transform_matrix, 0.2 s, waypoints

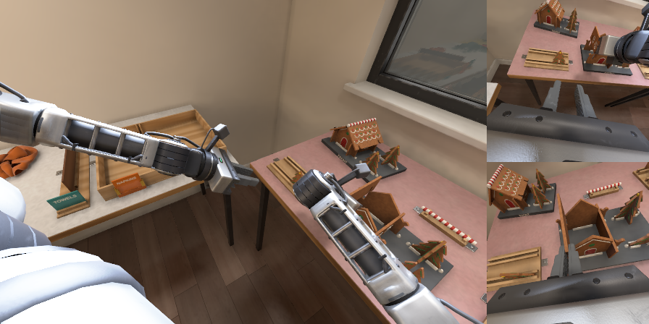R 540 -23 122, 66 -38 -64, -50 -87 0, 5. L 431 211 182, 64 -51 -57, -62 -79 0, 28. Base. Camera 112 42 563, 63 38 -68, 51 -86 0
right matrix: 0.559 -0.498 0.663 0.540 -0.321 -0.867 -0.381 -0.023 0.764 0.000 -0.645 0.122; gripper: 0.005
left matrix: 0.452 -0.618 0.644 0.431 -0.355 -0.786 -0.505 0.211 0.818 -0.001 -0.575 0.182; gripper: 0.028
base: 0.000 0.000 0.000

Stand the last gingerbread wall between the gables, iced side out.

right matrix: 0.559 -0.497 0.664 0.540 -0.321 -0.868 -0.380 -0.022 0.765 -0.001 -0.644 0.105; gripper: 0.000
left matrix: 0.454 -0.616 0.644 0.431 -0.355 -0.788 -0.504 0.211 0.817 0.000 -0.576 0.182
